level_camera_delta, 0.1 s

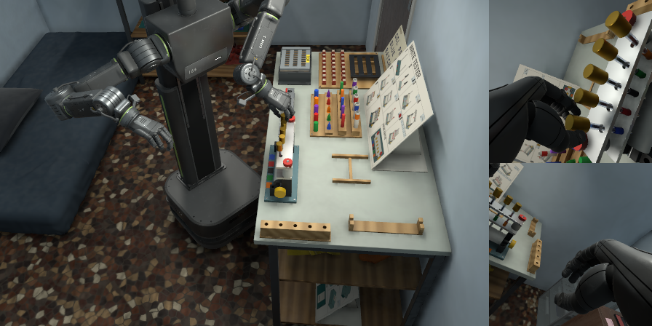R -302 899 938, 30 94 -15, 84 -34 -42, 21, tips 13 22 105, 20 56 105, 6 57 105, -8 34 55, -18 32 50. L 60 978 1134, 21 95 23, -86 7 51, 18, tips 12 -22 105, 20 -53 106, 5 -52 106, -9 -36 48, -18 -35 43. Base. Camera 1190, -5 72 69, 100 7 0

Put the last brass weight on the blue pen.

R500500500500500500501t500500500i500500500m500501500r500500500l499500499 L500494499500500500511t500505500i500492500m500492500r500501502l500501502 B500500500
